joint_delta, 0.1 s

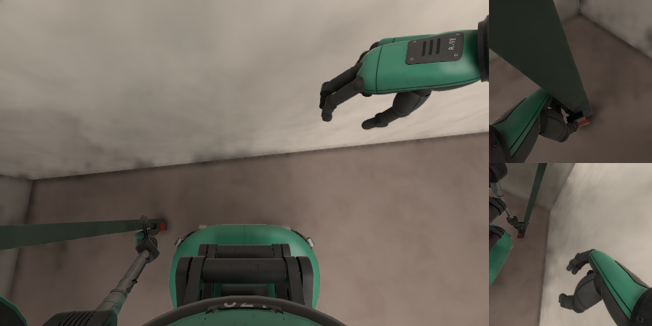R joints 78 90 -46 142 106 -57 -21, 420 -168 719, 0 1 -100, 34 94 1, 48, tips 15 15 124, 23 78 125, 7 78 125, -10 40 66, -22 39 59. L joints 6 10 2 42 -53 -22 156, 204 403 103, 26 -15 -95, 13 -97 19, 1, tips 14 -35 124, 16 -57 125, 7 -44 68, -10 -40 60, -21 -40 54. Torso joints 24. Base. Head 0 46. Camera 270 0 981, 27 0 -96, 0 -100 0

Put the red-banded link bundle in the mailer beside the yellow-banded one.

R500501500500501501499501t500500500m500500500r500499500l500500499 L481499500533526490475499t504470486i506530484m500500497r500499497l500500498 B500500500
